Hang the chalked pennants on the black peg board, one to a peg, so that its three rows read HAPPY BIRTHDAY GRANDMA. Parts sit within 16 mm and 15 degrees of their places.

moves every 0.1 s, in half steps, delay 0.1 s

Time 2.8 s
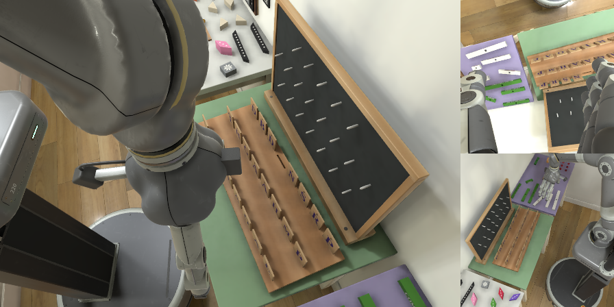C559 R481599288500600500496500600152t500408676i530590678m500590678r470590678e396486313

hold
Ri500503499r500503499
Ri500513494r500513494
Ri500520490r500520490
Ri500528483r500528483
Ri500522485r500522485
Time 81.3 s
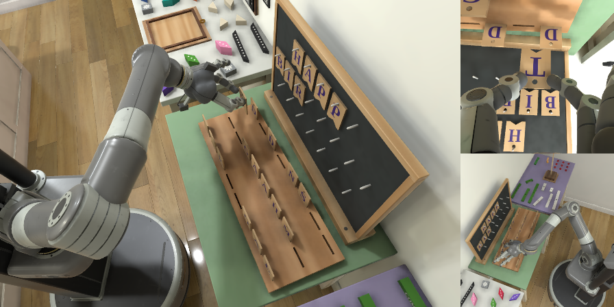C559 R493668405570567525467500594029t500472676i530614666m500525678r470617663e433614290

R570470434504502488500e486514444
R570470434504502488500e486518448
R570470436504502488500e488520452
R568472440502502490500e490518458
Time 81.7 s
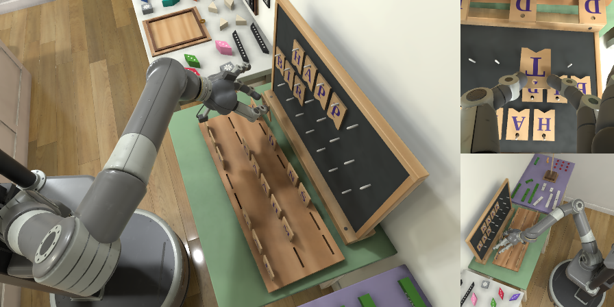C559 R511660389576560526468500595029t500472676i530614666m500525678r470617663e429619275

R566474452502502492500e498516474
R562478470502500494500e506516490
R550486490
R536492504
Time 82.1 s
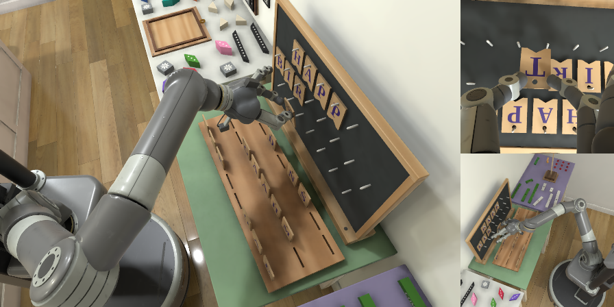C559 R523655380579556526468500595029t500472676i530614666m500525678r470617663e429621272

R518496508500502498500
R504498504
hold
hold
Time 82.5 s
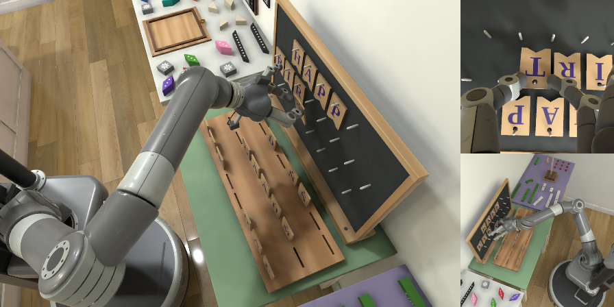C559 R528654381579555526469500595029t500472676i530614666m500525678r470617663e431622274

R510500502
R518500506
R520500508
R518498506
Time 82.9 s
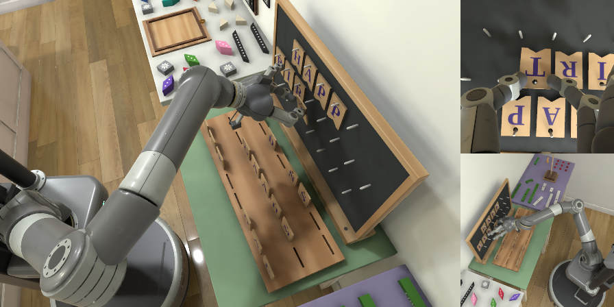C559 R531654382580555526469500595029t500472676i530614666m500525678r470617663e432622276

R518500506
R520500506i500505496r500500501
R512500504t500500499m500499500r500502499
Rt500498499i500505496m500502500r500505497
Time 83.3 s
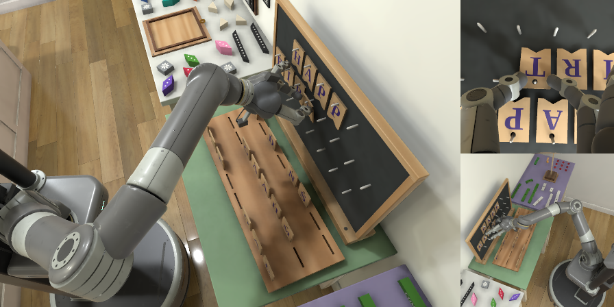C559 R535654383579555526469500595029t500472676i530615665m500525678r470618662e434623278

Rt500496500i500505496m500504500r500506495
Ri500505496m500505500r500506495
Ri500505496m500503500r500503497
R500500500i500505495
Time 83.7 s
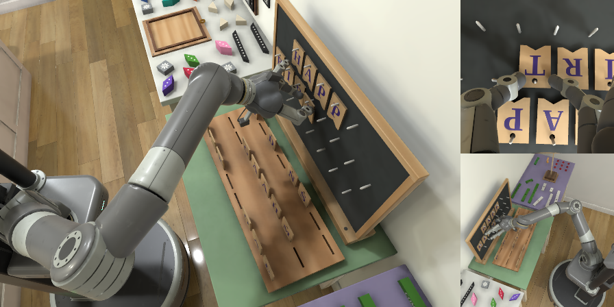C559 R535654383580555526469500595036t500469676i530620662m500529678r470624658e434623278

R506500502i500504496e506510500
R510500504i500504496
R510500504i500503497
hold
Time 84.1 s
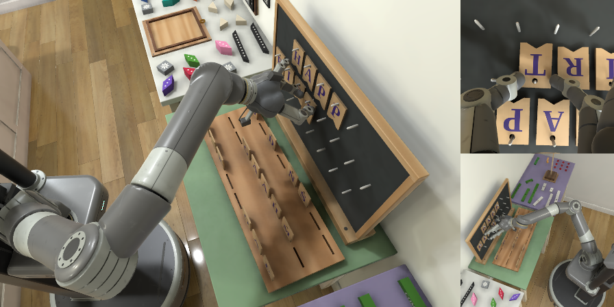C559 R536654384580555526469500595037t500469676i530620661m500529678r470624657e435624279

R488500496
R470500490i500503497
R452502478i500503497
R442508464500498502500i500503497e468494452
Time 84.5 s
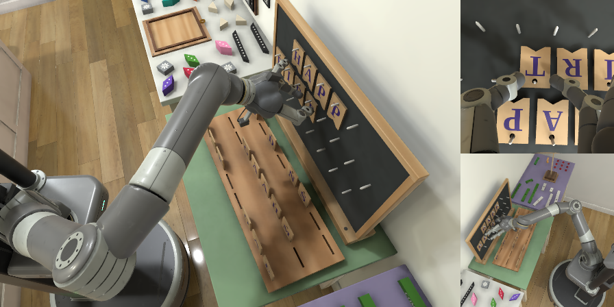C559 R532654382580555526469500595037t500469676i530618663m500529678r470624657e432622275

R448520442498498506500i500503497e466506438
R458534424496498510500e462512432
R466542416496498514500i500505496e458516430
R468542414496498514500e456518434
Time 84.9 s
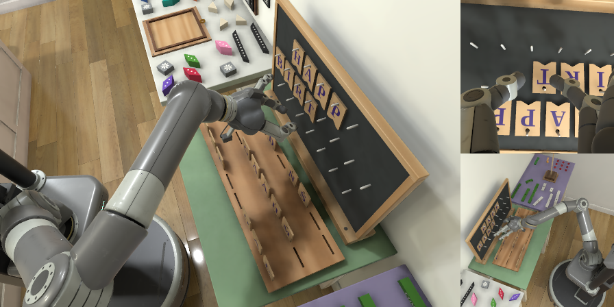C559 R522659369577559526468500595037t500469676i530616665m500529678r470624657e423624261

R468542412496498514500i500505496e454520436
R468542412496498514500i500505496e452522438
R468542412496498514500i500504496e450522442
R468544414494498514500e448522446
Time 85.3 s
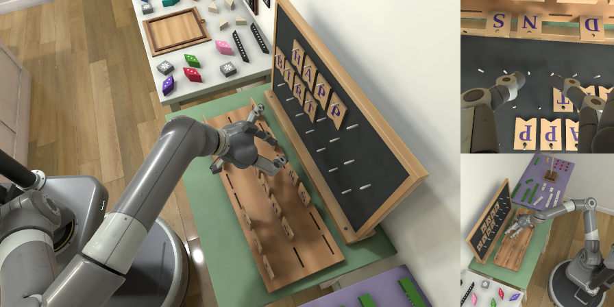C559 R514668350570566526466500594037t500469676i530621660m500529678r470624657e413629246

R468544414494498514500i500504496e448522450
R470542416496500512500e448522454
R476546432496500510500e460524464
R486552452496500508500
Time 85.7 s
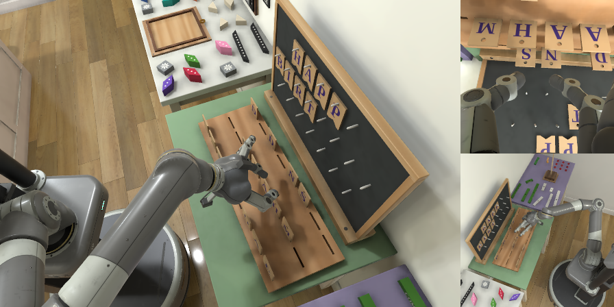C559 R507678331564573524465500594037t500469676i530621660m500529678r470624657e402635236

R496548476498500506500
R502536494
R504520502
hold
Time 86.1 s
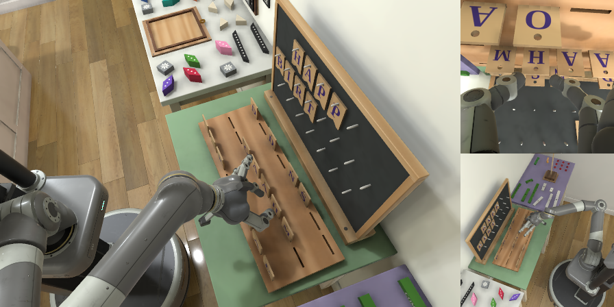C559 R507688327561575523465500594037t500469676i530621660m500529678r470624657e401638235

hold
hold
R506510502
R514522506
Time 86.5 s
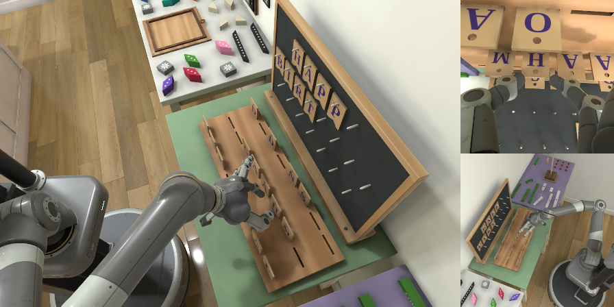C559 R507688327561575523465500594037t500469676i530621660m500529678r470624657e402638235

R518528508
R520524508t500505500i500503497m500496500
R518516506m500495500
R514508506e516512506
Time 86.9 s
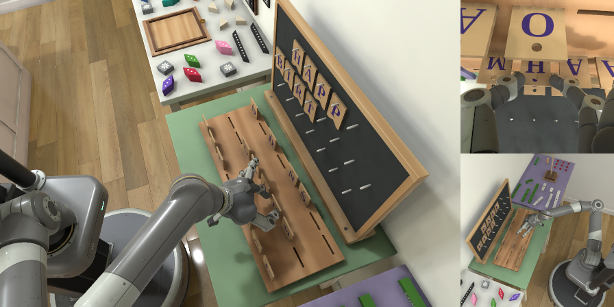C559 R511693329561576523465500594034t500470676i530621660m500528678r470624657e405639236

R508502502t500502499i500503497r500499501e508508502
Rt500502499i500502498m500498499r500496504
R500500502i500501499r500495504
Rr500494505
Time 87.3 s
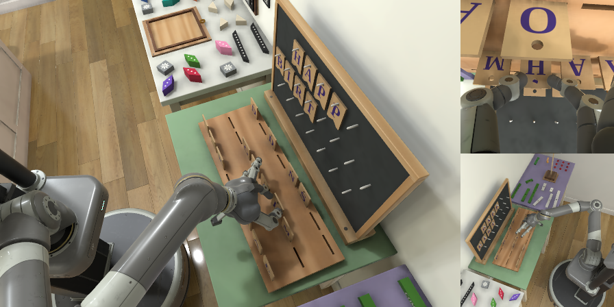C559 R512694329561575523465500594030t500473676i530619662m500526678r470623659e407641237

Rr500497503
R498500500i500502498r500498502
hold
R498500498r500499500
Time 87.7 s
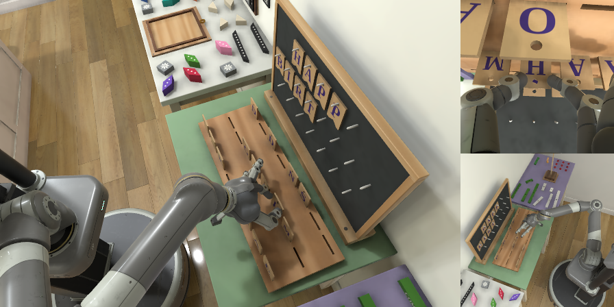C559 R512694329561575523465500594030t500473676i530616664m500526678r470618663e407641237

hold
R498498500r500499500
R496492500
R494484498
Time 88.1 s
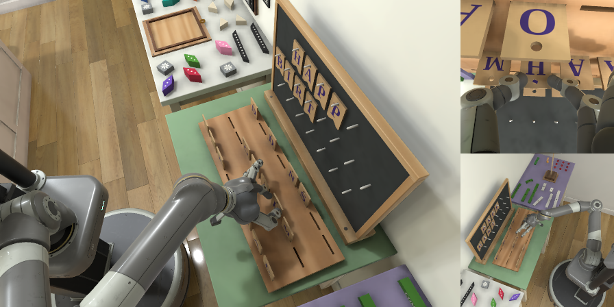C559 R512694329561575523465500594030t500473676i530616665m500526678r470617663e407641237

R498470498500500498500
R506456502502500496500
R512436504504502492500e496486504
R518420510504502490500e500482508
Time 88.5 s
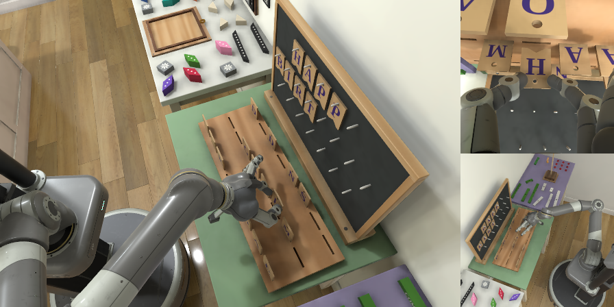C559 R512686329563574524465500594030t500473676i530616665m500526678r470616663e405638237

R522416528504502488500e512476518
R528422552504502486500e528474530
R532436574504502484500e542474542
R532448588506502484500e550476550
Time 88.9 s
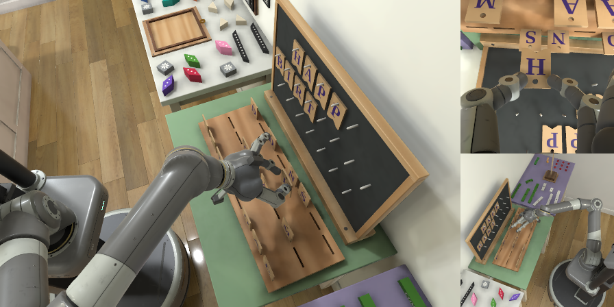C559 R518668337570567525466500594030t500473676i530616665m500526678r470616663e408633241

R532454592506502484500e552478556
R534456590504502484500e552480560
R538460580504502486500e548484560
R540468566504502490500e542490554
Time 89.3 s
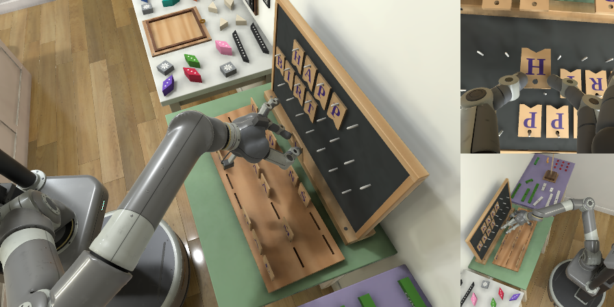C559 R526657359578557526468500595030t500473676i530616665m500526678r470616663e422627257

R540478540
R536490518
R520496506
hold
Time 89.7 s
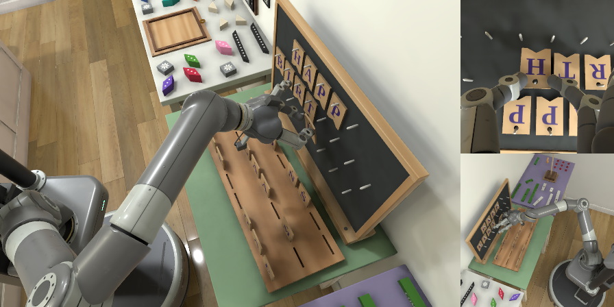C559 R533654365579555526469500595030t500473676i530616665m500526678r470616663e426626263

R500500498500500498500
hold
hold
R510500502
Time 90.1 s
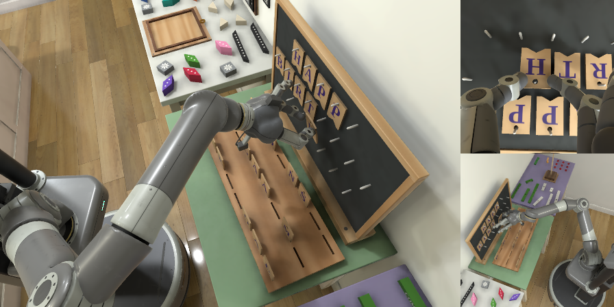C559 R534654365580555526469500595030t500473676i530616665m500526678r470616663e427626263

R518500504
R520500506
R518498506
R520500508
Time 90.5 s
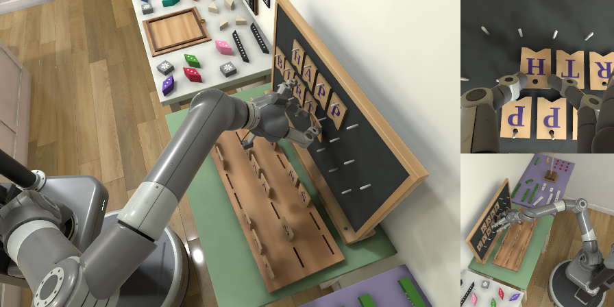C559 R538653366580555526469500595030t500473676i530616665m500526678r470616663e429626266

R520500506i500505496m500498500
R512500504t500499500m500499500r500502499
Rt500497500i500508493m500502500r500506496
Rt500495500i500505496m500504500r500507494
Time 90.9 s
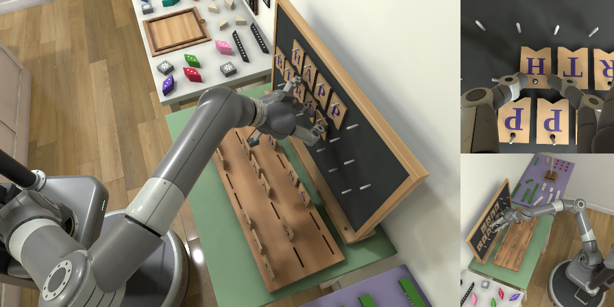C559 R540653367580555526469500595030t500473676i530619662m500526678r470618662e430627268

Ri500505496r500505495
R500500500i500504496
Rr500505496e504508498
R506500502i500503497r500505496
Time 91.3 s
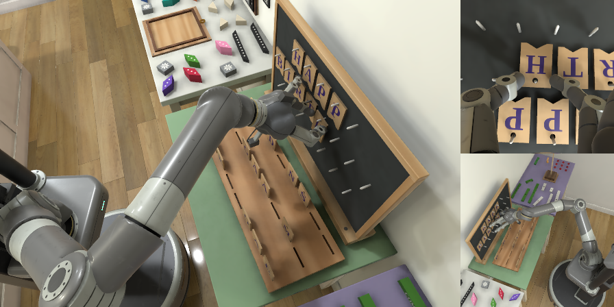C559 R540653367580555526469500595038t500468676i530622660m500530678r470620661e431628268

R510500504i500503497
R510500504
R504500500
R488500494
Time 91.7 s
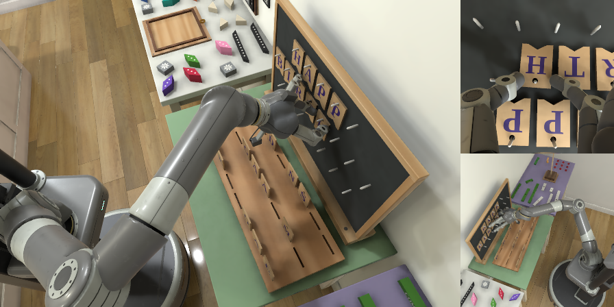C559 R542654368580555526469500595038t500468676i530621661m500530678r470624657e432628269

R468500492i500503497
R444502496
R430510506498500504500e476488478
R432522536498498508500i500503497
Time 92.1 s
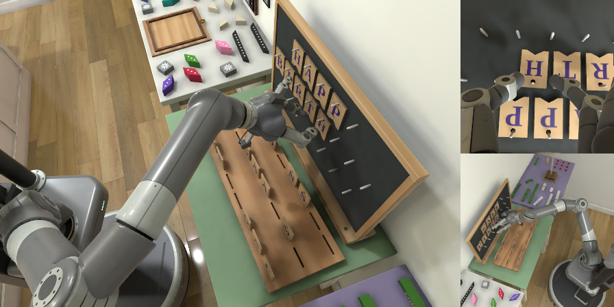C559 R533654367580555526469500595038t500468676i530620661m500530678r470625657e428626265

R440536568496498512500
R444542584496498512500i500503497
R444540584496498512500i500506495e526484558
R446538580496498514500e528490560
